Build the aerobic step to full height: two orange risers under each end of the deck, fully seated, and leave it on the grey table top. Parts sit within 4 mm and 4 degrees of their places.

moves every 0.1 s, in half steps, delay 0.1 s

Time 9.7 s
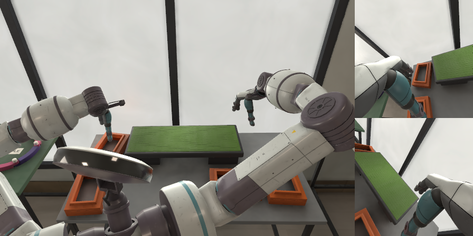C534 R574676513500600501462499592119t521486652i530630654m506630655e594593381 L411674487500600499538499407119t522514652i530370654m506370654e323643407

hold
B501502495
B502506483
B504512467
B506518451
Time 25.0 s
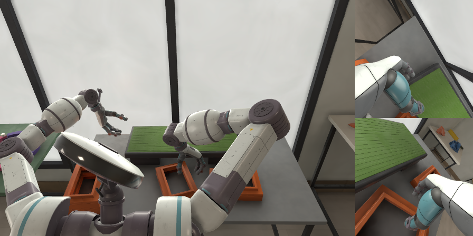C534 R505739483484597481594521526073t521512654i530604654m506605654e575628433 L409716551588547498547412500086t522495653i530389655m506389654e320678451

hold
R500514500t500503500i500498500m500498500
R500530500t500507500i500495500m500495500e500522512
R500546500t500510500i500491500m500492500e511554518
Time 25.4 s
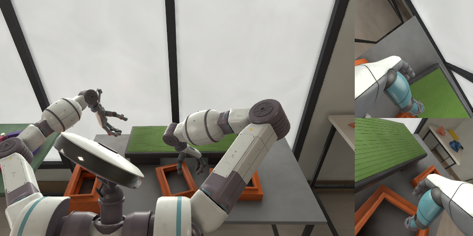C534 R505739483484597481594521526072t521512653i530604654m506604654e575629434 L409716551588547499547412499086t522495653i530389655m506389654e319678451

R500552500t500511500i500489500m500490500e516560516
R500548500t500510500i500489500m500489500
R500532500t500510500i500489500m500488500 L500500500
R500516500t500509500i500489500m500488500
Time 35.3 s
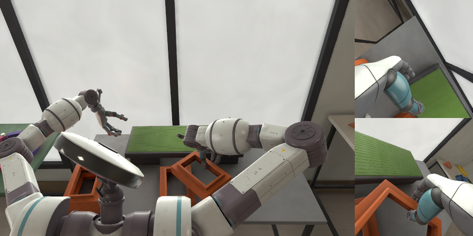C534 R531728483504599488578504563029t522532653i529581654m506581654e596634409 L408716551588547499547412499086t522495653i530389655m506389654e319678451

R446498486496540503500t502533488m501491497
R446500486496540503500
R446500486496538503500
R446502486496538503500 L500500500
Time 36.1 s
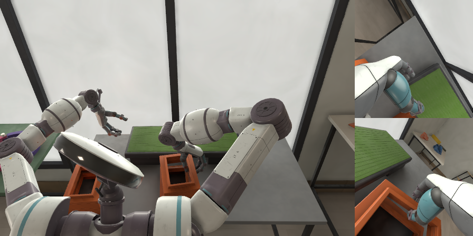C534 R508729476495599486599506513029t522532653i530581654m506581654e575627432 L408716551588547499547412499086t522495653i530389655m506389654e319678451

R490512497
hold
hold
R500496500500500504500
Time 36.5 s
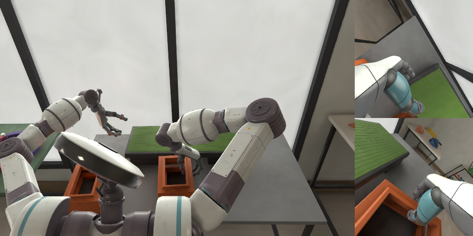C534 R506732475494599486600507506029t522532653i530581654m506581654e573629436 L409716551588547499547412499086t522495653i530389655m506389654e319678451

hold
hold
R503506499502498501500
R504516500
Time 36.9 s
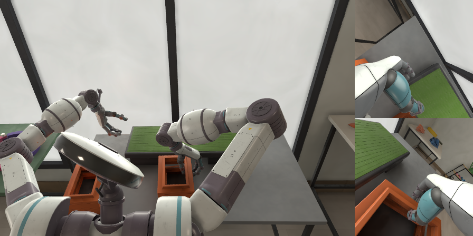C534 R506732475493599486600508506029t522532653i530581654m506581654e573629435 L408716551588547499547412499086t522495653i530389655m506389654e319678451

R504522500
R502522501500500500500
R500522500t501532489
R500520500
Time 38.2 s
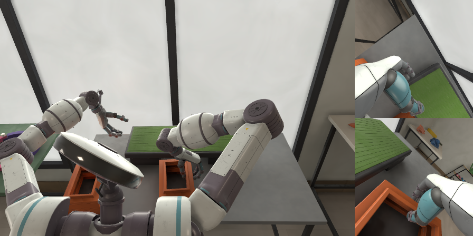C534 R506739475495599487600506506032t522529654i530581655m506581654e572631438 L409718551588547499547412499086t522495653i530389655m506389654e320679451

R500498500t500501500i500502500m500502500 L509552500
R499484502t500497499i500506500m500505500 L507558499e501520498
R504466505501500503500t500494499i500509500m500508500e513490485 L506562501e500520500
R521450519502502508500t500490499i500511500m500511500e536492461 L503560499e501522498
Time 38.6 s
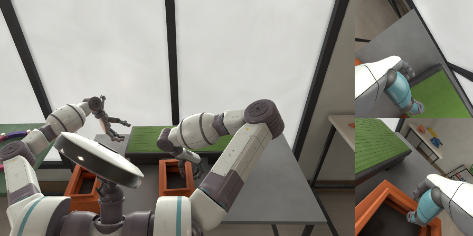C534 R506738476494599487600507506036t522528653i530584655m506584654e572631437 L412729551588547499547412499086t522495653i530389655m506389654e320683451

R544444536501502514500t500491500i500511500m500512500e557500443 L501556498e501524498
R567452556501504523500t500491500i500511500m500512500 L503544499
R581466568502504529500t500491500i500511500m500511500 L502538501
R589482575503504531500t500490500i500511500m500511500 L502530501
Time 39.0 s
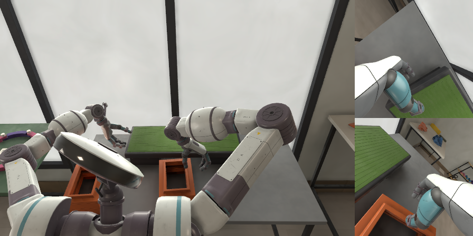C534 R514728482484598488599516505060t522517653i530597655m506598654e582631427 L412740551588547499547412499086t522495653i530389655m506389654e321688451

R589486578504504530500t500490500i500510500m500510500e559544444 L500520500
R589488578504506530500e549546454 L500510500
R589490578506506531500
R589490578506504531500 L500500500
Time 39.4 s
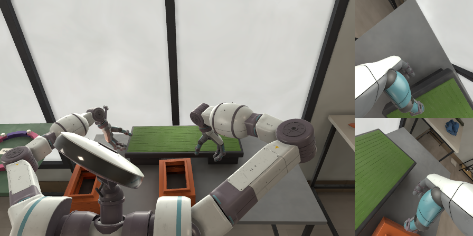C534 R531724498463592490593538502084t521506653i530610655m506610654e595639415 L412744551588547499547412499086t522495653i530389655m506389654e321690451

R590490576504504530500
R588490577504506530500
R588490577506506531500
R588492577506506531500e501532514
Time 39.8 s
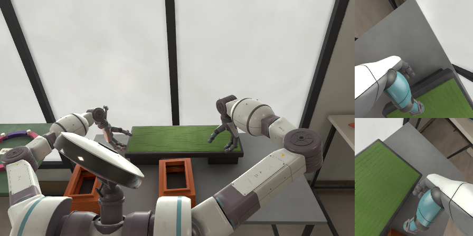C534 R549721514443582493582557501086t521505653i530611655m506611654e599645411 L412744551588547499547412499086t522495653i530389655m506389654e321690451

R587490579504506530500e492532526
R587492579504506530500
R585494578504504530500
R579504572505504528500
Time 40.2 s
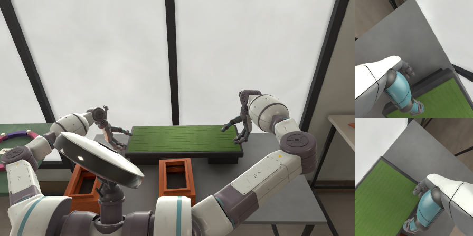C534 R566718530426567497567574499086t521505653i530611655m506611654e598651417 L412744551588547499547412499086t522495653i530389655m506389654e321690451

R572510568504506525500
R562536560503506523500
R549568551503504520500
R531596534500502512500
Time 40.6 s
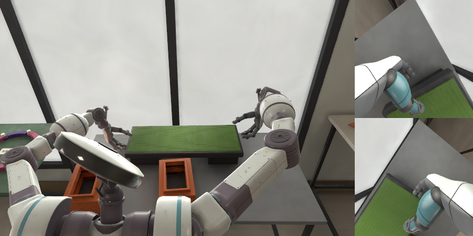C534 R582719544414552501552586500086t522505653i530611655m506611654e589659431 L412744551588547499547412499086t522495653i530389655m506389654e321690451

R514602517500502504500
R502586505
R498560499
R498534499
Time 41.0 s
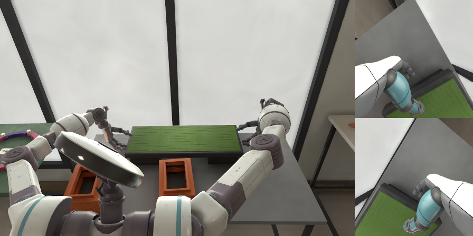C534 R586738548411546501546589499086t522505653i530611655m506611654e582672440 L412745551588547499547412500086t522495653i530389655m506389654e321690451

hold
R499504502
hold
Rt500503500 Lt500498500i500501500
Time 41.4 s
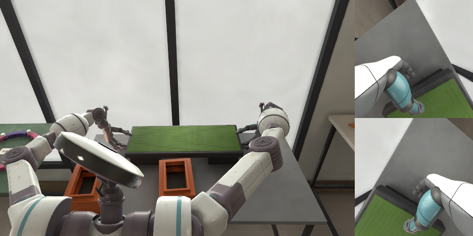C534 R586743548412547502547588499086t522505653i530611655m506611654e581674440 L412744551588547499547412499086t522495653i530389655m506389654e321690451

R489502499t500507500i500496500m500496500 L512500500t500495500i500504500m500504500
R473502499t500510500i500493500m500493500 L528502500t500491500i500508500m500507500
R464502498t500511500i500490500m500490500 L538504498t500489500i500510500m500510500
R466502499t500511500i500489500m500489500 L535502499t500488500i500511500m500511500
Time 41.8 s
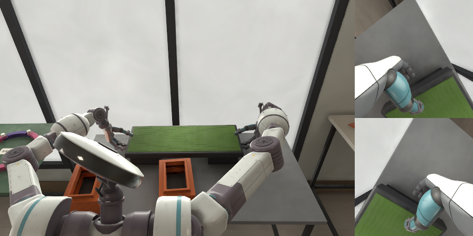C534 R583743548412547502547588499077t522511653i530607655m506608654e583673439 L414745551588547499547412499078t522491653i530393655m506392654e322690452

R477502501t500511500i500489500m500488500 L523500499t500489500i500511500m500512500
Rt500509500i500489500m500488500 Lt500491500i500511500m500512500
Rt500508500i500489500m500489500 Lt500491500i500511500m500511500
Rt500508500i500489500m500489500 Lt500504500i500511500m500511500
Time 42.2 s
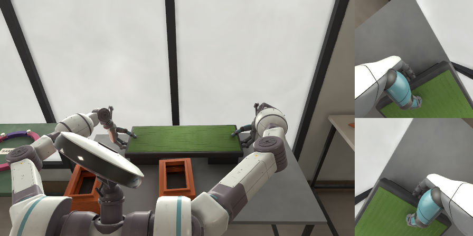C534 R578743548412547502547588499050t522523653i530594655m506594654e584672437 L420745551588547499547412499051t522478653i530406655m506407654e325691453

R500500500t500495500i500489500m500497500 Li500511500m500511500
Rt500505499i500496499m500499499 Lt500494499i500503499m500501499
Rt501519496i500490497m500496498 Lt501477496i500507497m500501498
Rt503532492i500484495m500492497 Lt503464492i500513495m500504497
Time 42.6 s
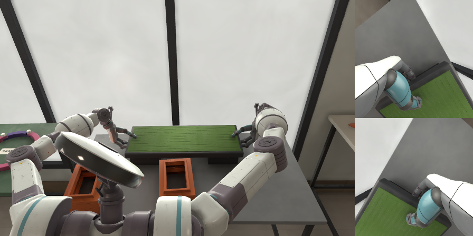C534 R579744548412547502547588499044t522523653i530586655m506588655e584672437 L419745551588547499547412500044t521481653i530416655m506416655e324691453

R500488500t503531492i500481495m500491497 L500490500t503466491i499517495m500508497
R502474501500500500500t503532492i499478494m500487497 L497476501t503467492i499521495m500512497
R499446497i499477494 L495448497500500500500i499522494e493472501
R497414494t503529492i499476493m500485496 L492414493t503470492m500514495e489456499
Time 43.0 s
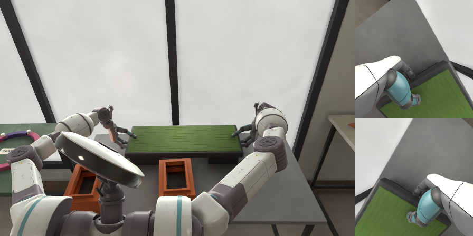C534 R578742548411546501546589499040t522529653i530589655m506590655e584672437 L420744551588547498547412500040t521473653i530412655m506412655e325691453

R490386481t503527492i500474493 L482390479t503472492i500525493m501516495e480450491
R479382468 L470384463e468454480
R465400453501498498500 L458400449e452460466
R453420444 L447418436499498502500e440466452
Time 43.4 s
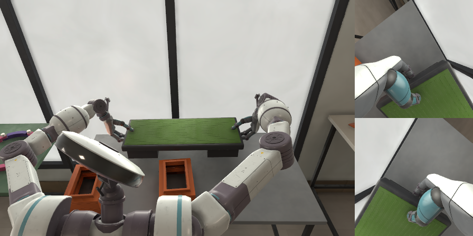C534 R576724546411546502546589499040t522530653i530589655m505590655e589662431 L417726548589546499546411500040t522471653i530412655m506411655e320682451

R445438435 L438438426499498502500e432476441
R437448428 L431450418e426482428
R434462422499496497500 L428462411502498501500e428488425
R432472421 L427472409e429490419
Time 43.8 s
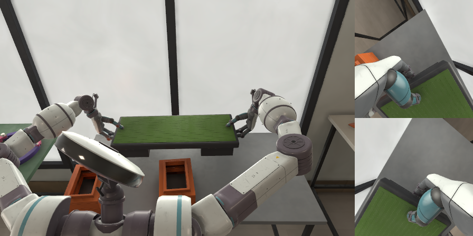C534 R565712534411546501546589500040t522530653i530589655m505590655e599655416 L406714534589546500546411500040t522471653i531412655m507411655e307677440

R432478421 L426480408e432492413
R432482421500498500500 L425482409499500502500e437494412
R432480421500496500500 L426480410e443494410
R434480422e522510453 L427480409499498502500e446492405
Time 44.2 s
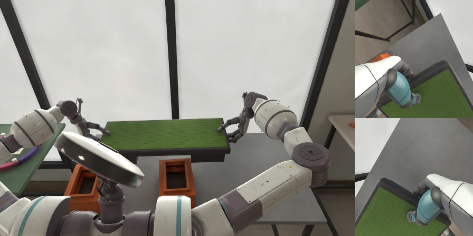C534 R550709518411546500546589501040t521530653i530589655m505590655e606655403 L392711516589546502546411501040t522471653i531412655m507411655e292676421

R433480423 L426482408e448492400
R432482421499498497500 L426484408e454490398
R432480421499496497500 L425482409499500502500
R432482421 L427482409499498502500
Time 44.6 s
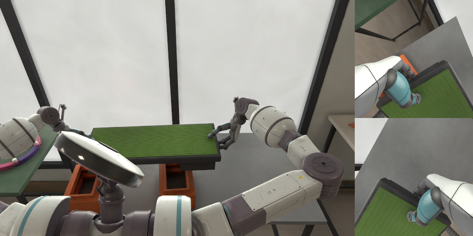C534 R536707502411546498546589501040t521530653i530589655m505590655e610657393 L378708498589546503546411501040t522471653i531412655m507411655e281675401

R432486421 L427486409
R434488422501496498500 L427488409
R435494424e508514477 L430496412499500502500
R439502429 L433506419499498502500
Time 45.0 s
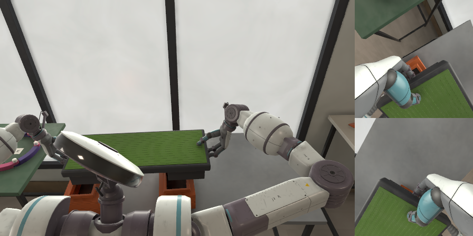C534 R522705486411546497546589502040t522530653i530589655m505590655e613658386 L364706480589546504545411502040t522471653i531412655m507411655e275674378

R454514447498498499500 L448516437
R475522470 L469522462
R493520487 L487518486
R502510497 L495508497
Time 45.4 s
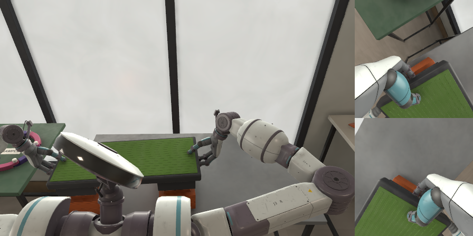C534 R512708475411546496546589503040t522530653i530589655m505590655e614661383 L354710467589545505545411502040t522471653i531412655m507411655e273673360

hold
L497494496
hold
R503500499m501484495 L497500496
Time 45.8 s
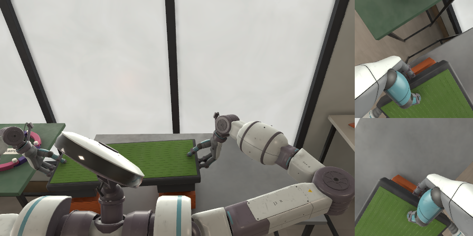C534 R511710475411546495546589503040t522530653i530589655m505590655e614661382 L354711467589545504545411503040t522471653i531412655m507411655e273673360

R504512497499500497500 L498508495498500503500
R504522497 L498516495t504473493m500517494
R504522497 L497520496
R503518502 L497518501
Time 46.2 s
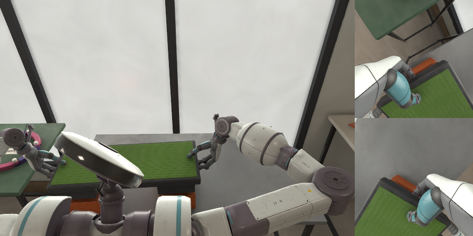C534 R511713475411546495546589502040t522530653i530589655m506590655e614662383 L354714466589546504546411503040t522471653i531412655m507411655e272673359

R502512508 L498512508
R503510511 L497508510
R503512506 L497510505
R502510501 L497508501
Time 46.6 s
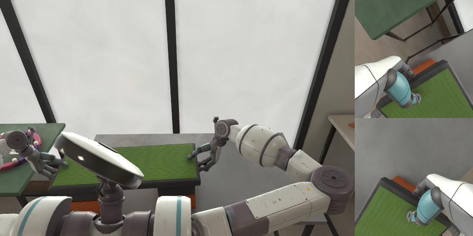C534 R511717476411546495546589502040t523529653i530589655m506589655e613662384 L354718468589546504545411503040t523472653i530412655m506412655e273674361

R500506500499500497500 L497506501
Rt503530492i499478493m500487495
R502502501 Lt504470492i499523493m500514495
hold
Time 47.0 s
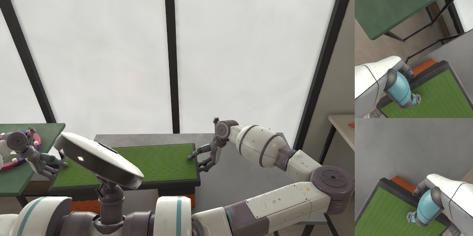C534 R512718477411545495545589502040t522528653i530587655m506588655e613662385 L353719468589545504545411503040t522473653i530414655m506413655e273674360

R500506500t502521495i500486496m501492497 L500506500t502480496i499515496m500509497
R500504500t500505499i500497499m500498499 L501504498t500495499i500504499m500502499
R498502499t500501500i500501500m500501500 Lt501500500i500499500m500499500
Rt500501500i500501500 Lt500499500
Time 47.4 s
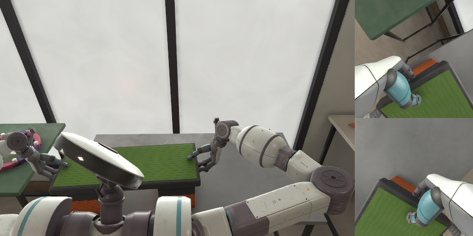C534 R512719477411545495545589502042t522526653i530587655m506588654e613662384 L353719468589545504545411503041t522475653i530414655m506413655e273674360

Rt501500500i500501500m500501500 Lt500499500i500499500m500499500
Rt501500500i500501500m500501500 Lt500499500i500499500m500499500
R503502499t500497500i500504500m500504500 L498502499t500502500i500496500m500496500
R513502501t500494500i500508500m500507500 L487502499t500506500i500491500m500493500
